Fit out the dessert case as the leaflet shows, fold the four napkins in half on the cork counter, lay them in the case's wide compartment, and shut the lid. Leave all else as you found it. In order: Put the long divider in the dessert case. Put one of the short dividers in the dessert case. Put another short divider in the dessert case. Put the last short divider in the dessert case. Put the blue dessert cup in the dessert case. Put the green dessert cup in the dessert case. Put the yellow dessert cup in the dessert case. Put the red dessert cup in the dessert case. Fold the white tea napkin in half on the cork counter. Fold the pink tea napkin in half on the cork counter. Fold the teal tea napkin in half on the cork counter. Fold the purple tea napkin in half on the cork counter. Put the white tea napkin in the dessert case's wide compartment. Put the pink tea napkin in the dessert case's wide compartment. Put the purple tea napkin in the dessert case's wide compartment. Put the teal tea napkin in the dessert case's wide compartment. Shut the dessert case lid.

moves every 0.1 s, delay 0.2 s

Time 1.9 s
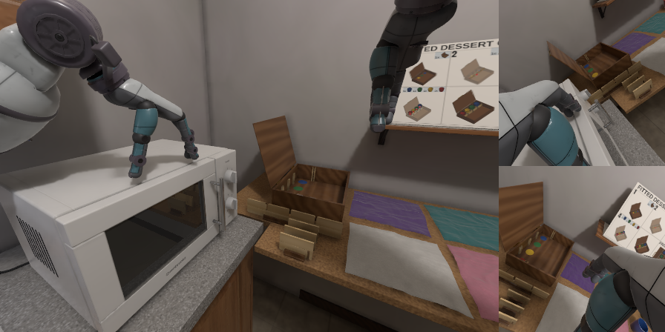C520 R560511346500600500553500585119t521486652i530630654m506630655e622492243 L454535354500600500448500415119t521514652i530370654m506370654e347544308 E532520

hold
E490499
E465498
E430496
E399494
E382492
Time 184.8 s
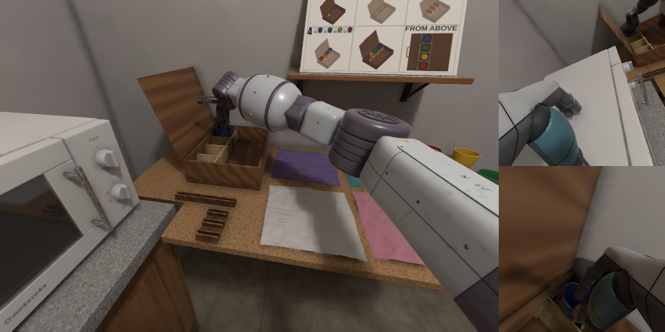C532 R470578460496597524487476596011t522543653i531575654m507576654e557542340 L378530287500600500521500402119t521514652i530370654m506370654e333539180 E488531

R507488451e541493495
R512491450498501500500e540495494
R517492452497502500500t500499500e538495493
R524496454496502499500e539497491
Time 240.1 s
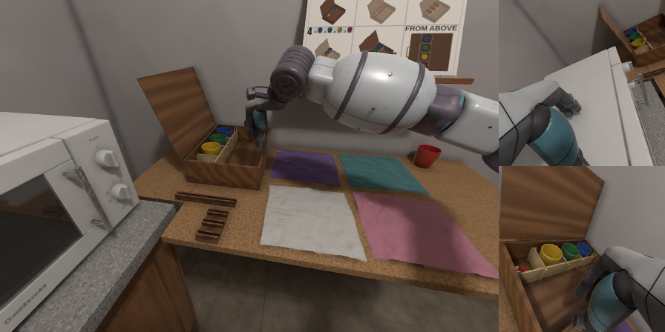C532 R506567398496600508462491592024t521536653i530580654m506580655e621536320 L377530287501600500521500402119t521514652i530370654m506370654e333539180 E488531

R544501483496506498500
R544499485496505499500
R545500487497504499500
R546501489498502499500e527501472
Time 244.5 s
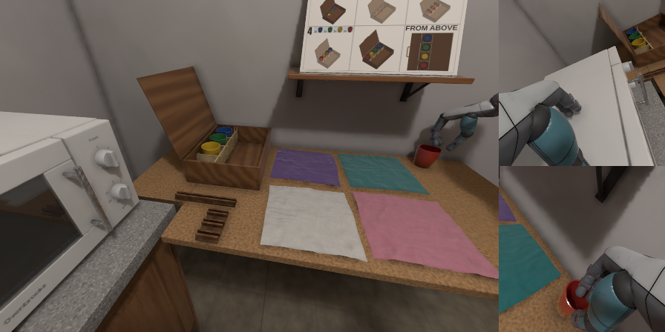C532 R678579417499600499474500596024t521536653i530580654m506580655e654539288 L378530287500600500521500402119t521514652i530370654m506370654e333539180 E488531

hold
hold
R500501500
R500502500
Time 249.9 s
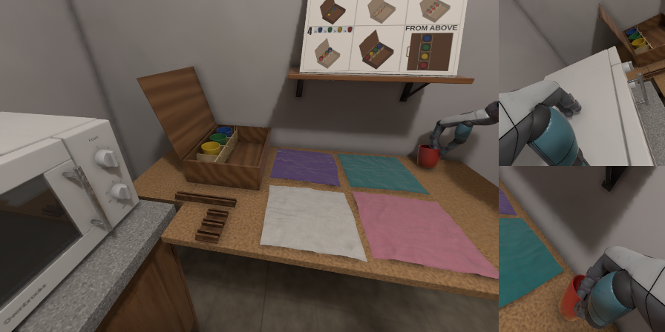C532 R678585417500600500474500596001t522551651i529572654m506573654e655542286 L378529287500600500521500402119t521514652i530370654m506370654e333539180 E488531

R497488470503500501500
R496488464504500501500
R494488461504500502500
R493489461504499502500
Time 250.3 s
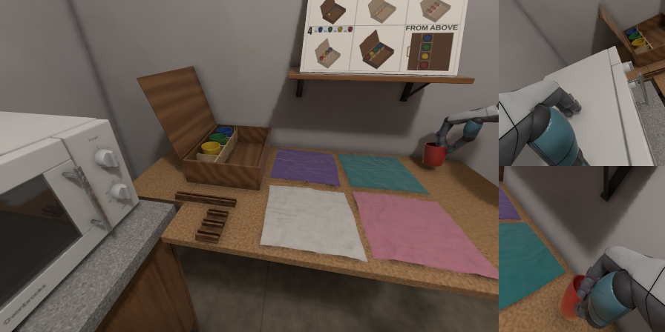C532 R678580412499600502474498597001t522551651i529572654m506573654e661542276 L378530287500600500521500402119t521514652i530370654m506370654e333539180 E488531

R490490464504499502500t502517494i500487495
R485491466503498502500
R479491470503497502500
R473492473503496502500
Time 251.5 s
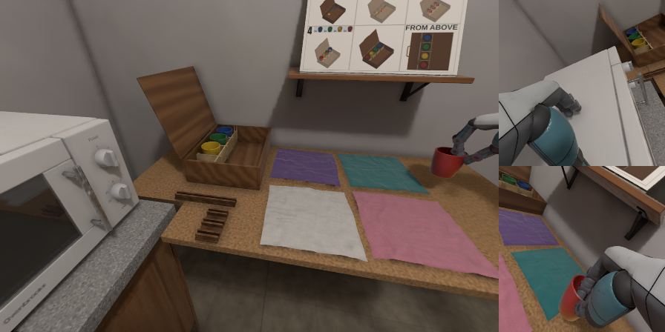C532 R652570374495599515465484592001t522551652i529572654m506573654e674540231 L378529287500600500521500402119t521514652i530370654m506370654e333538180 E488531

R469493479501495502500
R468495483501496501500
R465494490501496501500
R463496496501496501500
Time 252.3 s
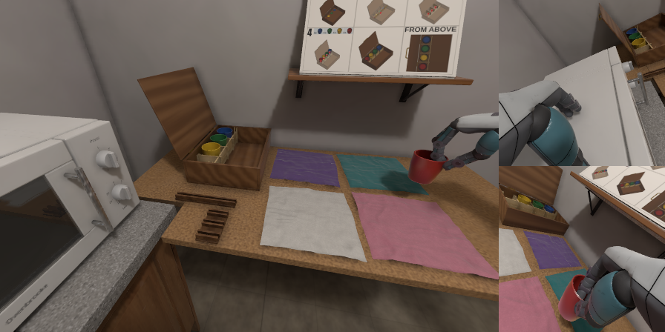C532 R625566362491598519455479587001t522551652i529572654m506573654e675542224 L377530287500600500521500402119t521514652i530370654m506370654e333539180 E488531

R461497503501496501500
R461497503501496501500
R461497503501496501500
R461496503501496501500
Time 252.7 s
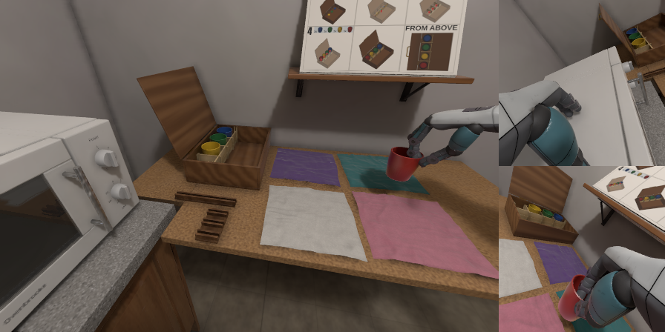C532 R611564362489598518451479585001t522551652i529572654m506573654e675541231 L378529287500600500521500402119t521514652i530370654m506370654e333538180 E488531

R461497503501497500500
R461498503500497500500
R461497503500496501500
R461496503501496501500
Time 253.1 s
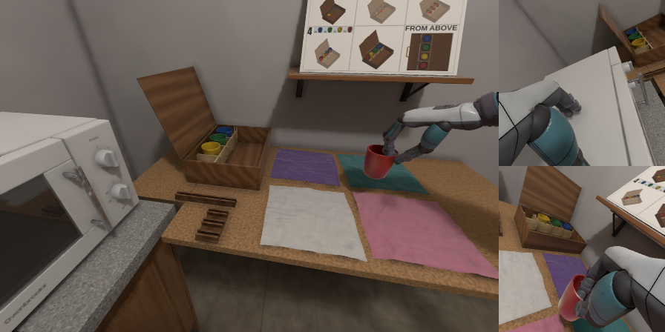C532 R592563364488598518446478581001t522551652i529572654m506573654e673540239 L378529287500600500521500402119t521514652i530370654m506370654e333539180 E488531

R461497503501496501500
R461497503501496501500
R461497503501496501500t502516494m500492496
R461497503501497500500
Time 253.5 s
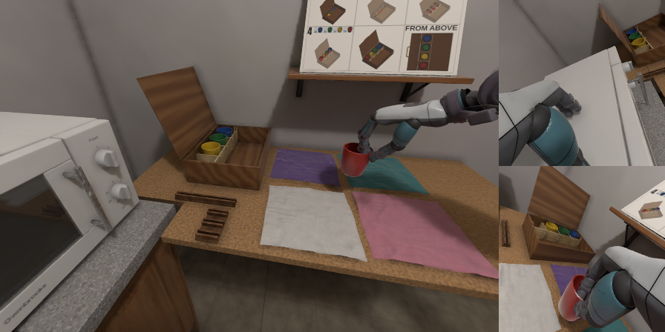C532 R576562365486597518442477578001t522551652i529572654m506573654e671540250 L378529287500600500521500402119t521514652i530370654m506370654e333539180 E488531

R461497503500497500500
R461497503500496501500e489497530
R461496503501496501500e488496530
R461496503501496501500e487496530
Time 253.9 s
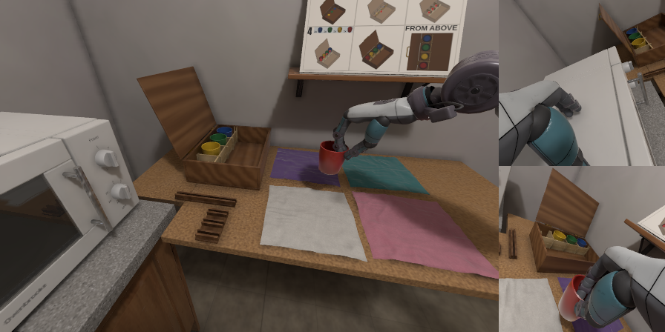C532 R560561366485597518439477575001t522551652i529572654m506572654e667541262 L378529287500600500521500402119t521514652i530370654m506370654e333539180 E488531

R461498504501496500500e485497532
R462497507501495501500
R463498510501495501500
R463499512501495501500
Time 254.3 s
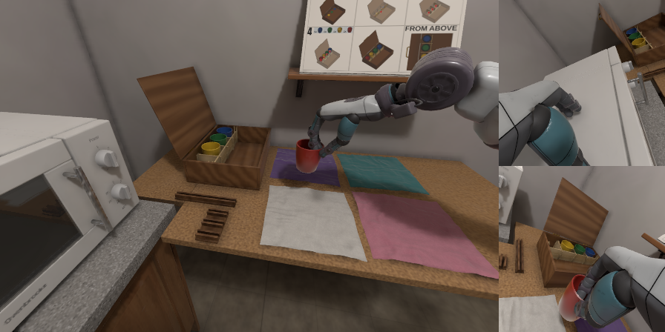C532 R546560367484597517435476572001t522551652i529572654m506572654e662539275 L378530287500600500521500402119t521514652i530370654m506370654e333539180 E488531

R463499513501495500500
R463499513500494501500
R463498513500494501500
R463499513501495501500
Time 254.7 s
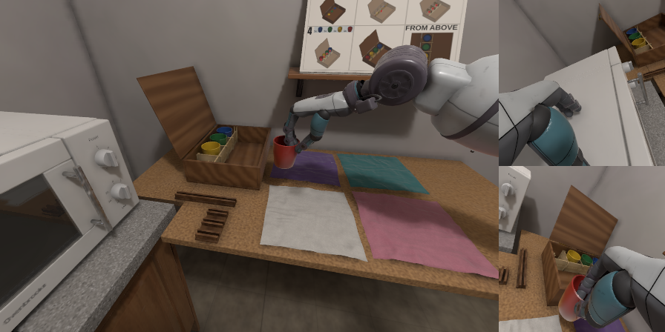C532 R529559372482597517429476567000t522551652i529572654m506572654e653539288 L378529287500600500521500402119t521514652i530370654m506370654e333538180 E488531

R464499513501495500500e476497528
R464499514501494501500e473496528
R463498513501494501500e474497526
R463499513501495501500
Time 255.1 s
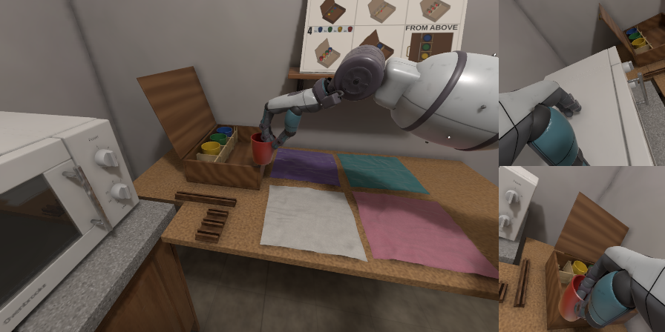C532 R515559376480597515425475562000t522551652i529572654m506572654e643539301 L378529287500600500521500402119t521514652i530370654m506370654e333538180 E488531

R463499513501495501500
R464499514500495501500
R464498514501494501500
R464499514501494500500e468499523
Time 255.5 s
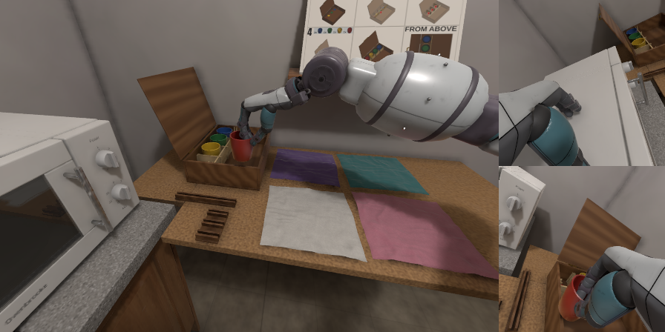C532 R498559383479597514420475554000t522551652i529572654m506572654e631539312 L378530287500600500521500402119t521514652i530370654m506370654e333539180 E488531

R465501516501494500500e467499522
R467503519501493501500e466501521
R469505522501493501500
R470508524500493501500
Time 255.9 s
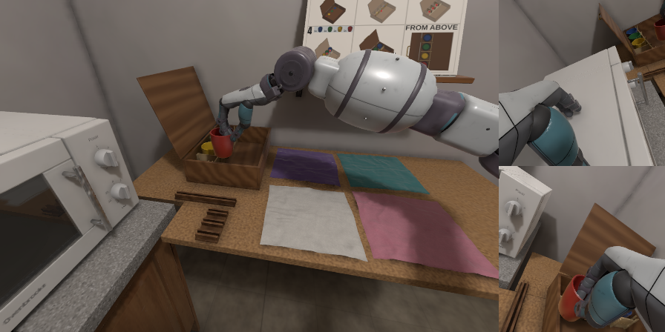C532 R483559388478597512416475547000t522551652i529572654m506572654e618538322 L378529287500600500521500402119t521514652i530370654m506370654e333538180 E488531

R471507524500492501500
R474506522501493501500
R480505516501495500500t502515494
R487503510501497500500
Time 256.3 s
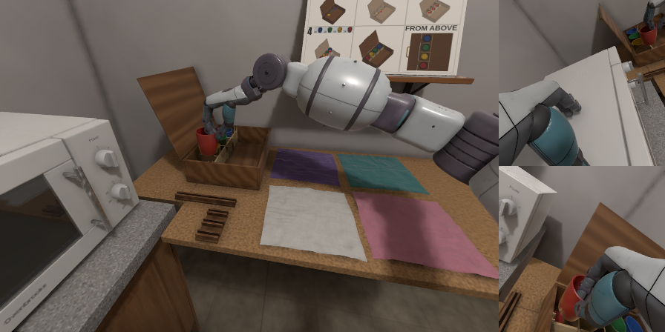C532 R470562398476597509411474538000t522551652i529572654m506572654e604541329 L378530287500600500521500402119t521514652i530370654m506370654e333539180 E488531

R494500505
hold
hold
hold
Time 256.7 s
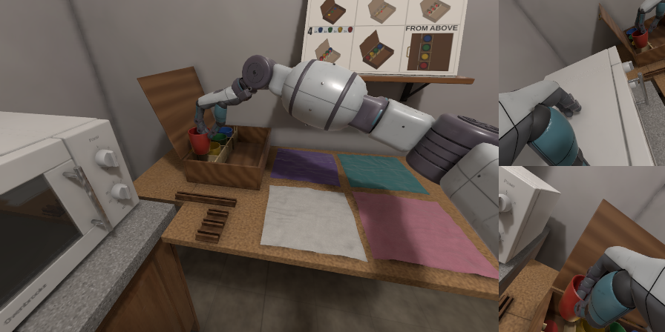C532 R464563403476597508409474533001t522551652i529572654m506572654e596543333 L378530287500600500521500402119t521514652i530370654m506370654e333539180 E488531

hold
hold
R500501498499499499500
R501502497
R501504496499500499500
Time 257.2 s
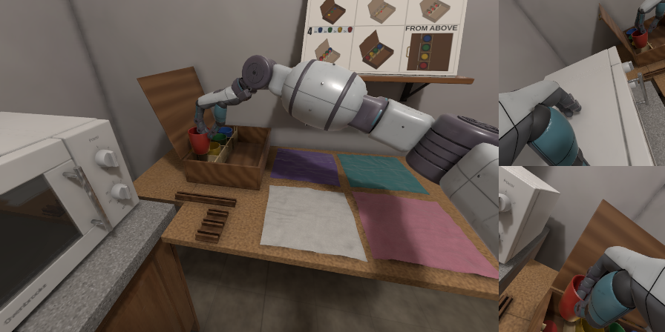C532 R464563403475597509409474533001t522551652i529572654m506572654e596543333 L378530287500600500521500402119t521514652i530370654m506370654e333539180 E488531

R501504497498501498500
R501504497e500496500
R500504498499500499500e500497500
R500506499e502500499
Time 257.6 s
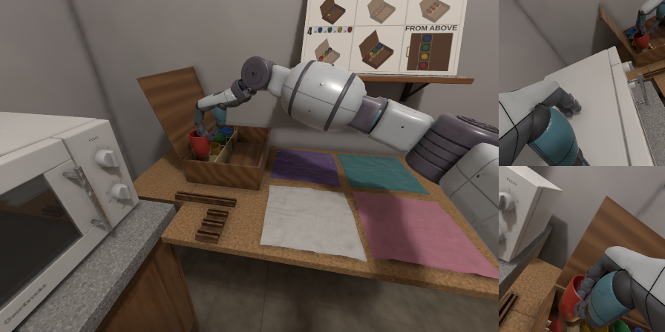C532 R465565401477597507409477533001t522551652i529572654m506572654e595543333 L377530287500600500521500402119t521514652i530370654m506370654e333539180 E488531

R500506499
R500505500i501486495
R500505500
R500505500
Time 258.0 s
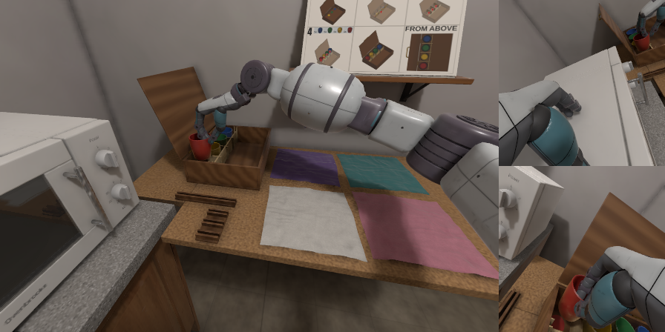C532 R465568401478597506408478533001t522551652i529572654m506572654e596543333 L378530287500600500521500402119t521514652i530370654m506370654e333539180 E488531

R500506499
R500506500
R500506500
R500505500
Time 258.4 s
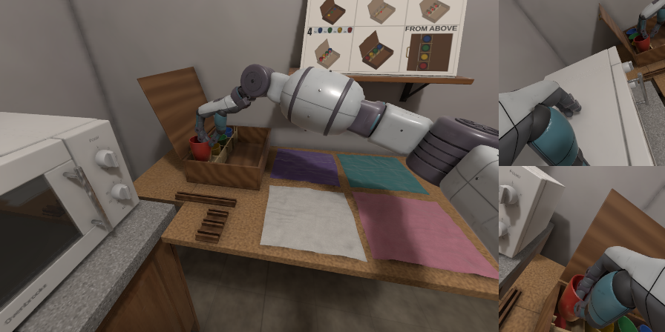C532 R465570401478597506408478533001t522551652i531571654m506572654e596544333 L378530287500600500521500402119t521514652i530370654m506370654e333539180 E488531

R500505500
R500505500
R501505500
R501505500
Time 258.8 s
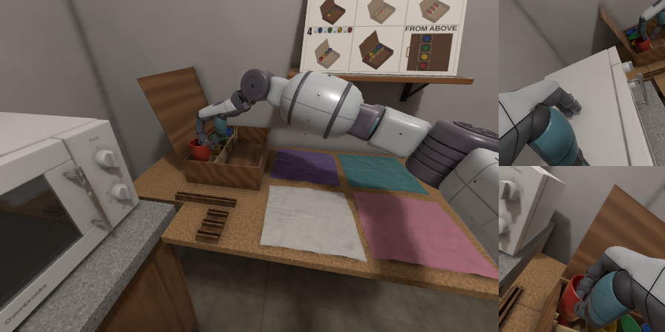C532 R465572401478597506408478533001t522551652i531571654m506572654e596546332 L378530287500600500521500402119t521514652i530370654m506370654e333539180 E488531

R500506500
R500506500
R500506500
R500505500
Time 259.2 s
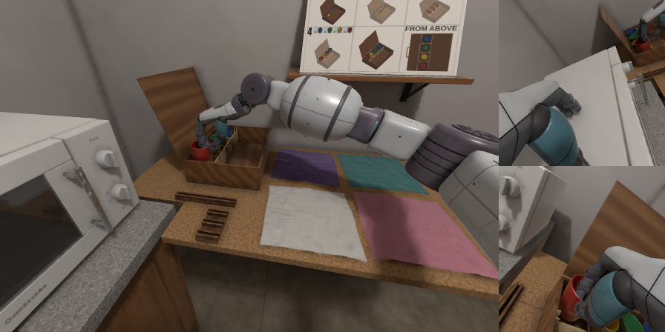C532 R465575401478597506408478533001t522551652i531571654m506572654e596547332 L377530287500600500521500402119t521514652i530370654m506370654e333539180 E488531

R500505499
R500505499
R500506500
R500506500
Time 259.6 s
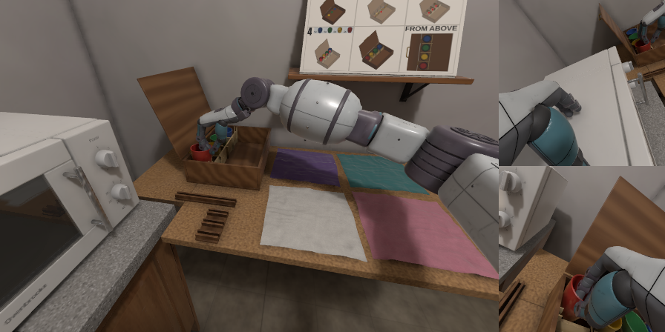C532 R465578401478597506408478533001t522551652i531571654m506572654e596548332 L377530287500600500521500402119t521514652i530370654m506370654e333539180 E488531

R500506500
R500505500
R500505500t501515495i499487495e501499500
R500505500
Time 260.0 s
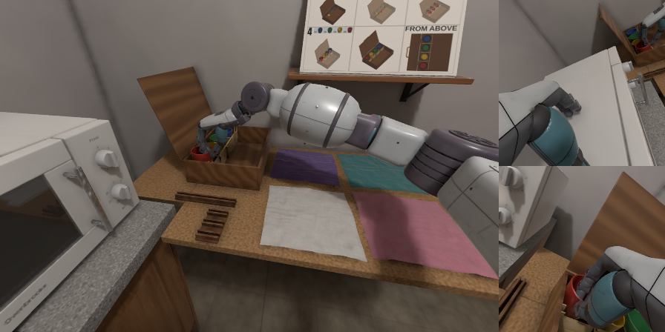C532 R465580401478597506408478533001t522551652i531571654m506572654e597550332 L378530287500600500521500402119t521514652i530370654m506370654e333539180 E488531

R500506500
R500506500
R500506500
R500506500
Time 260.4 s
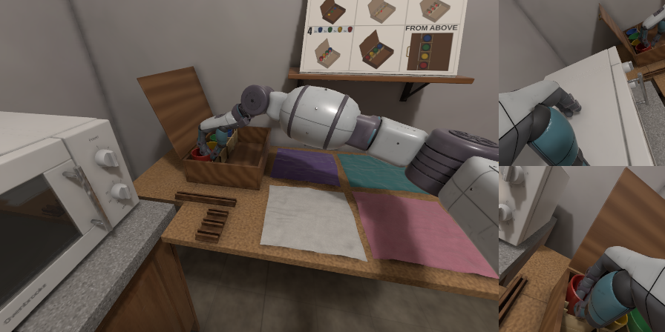C532 R465582401478597506408478533001t522550652i530571654m506572654e597550332 L378529287500600500521500402119t521514652i530370654m506370654e333539180 E488531

R500505500
R500504500
R500503500
R500503499
